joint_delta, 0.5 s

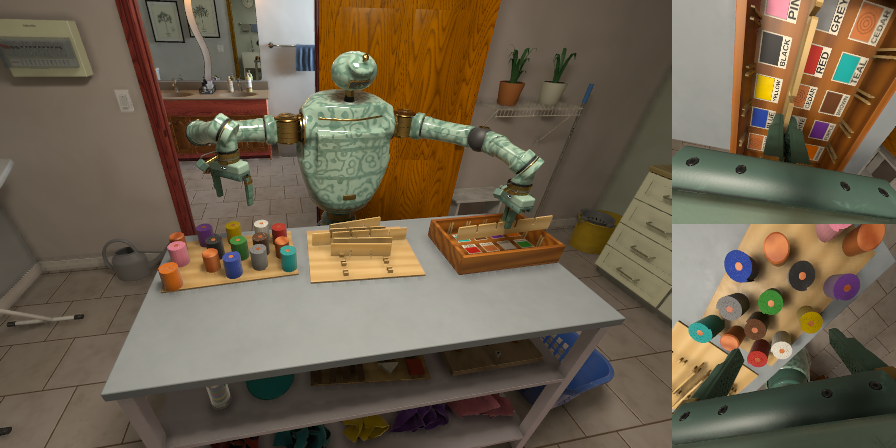R joints 98 89 -72 116 -131 133 -161, 371 -451 1032, -1 0 -100, -65 -76 1, 110. L joints 97 50 -84 67 122 -113 -40, 592 413 948, 1 4 -100, -100 6 -1, 4. Torso joints 279. Base. Camera 1301 -377 1492, -82 23 -53, 25 97 2

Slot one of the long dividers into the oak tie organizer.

L491495500492496506500496 B500500500
